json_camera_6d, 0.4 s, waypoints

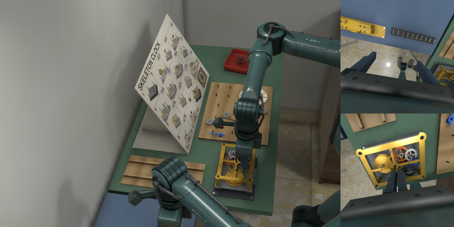R 222 144 1403, 7 73 68, 21 -68 70, 5. L 13 279 1123, 6 73 68, 22 -67 70, 110. Base. Camera 1139, -7 -73 -68
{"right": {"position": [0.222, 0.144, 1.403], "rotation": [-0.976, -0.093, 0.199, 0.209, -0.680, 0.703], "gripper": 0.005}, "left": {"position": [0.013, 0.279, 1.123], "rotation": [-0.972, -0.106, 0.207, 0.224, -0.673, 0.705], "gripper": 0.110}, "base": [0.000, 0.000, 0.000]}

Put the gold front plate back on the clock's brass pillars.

{"right": {"position": [0.222, 0.144, 1.404], "rotation": [-0.976, -0.094, 0.198, 0.208, -0.680, 0.703], "gripper": 0.017}, "left": {"position": [0.013, 0.279, 1.123], "rotation": [-0.972, -0.106, 0.207, 0.224, -0.673, 0.705], "gripper": 0.110}, "base": [0.000, 0.000, 0.000]}
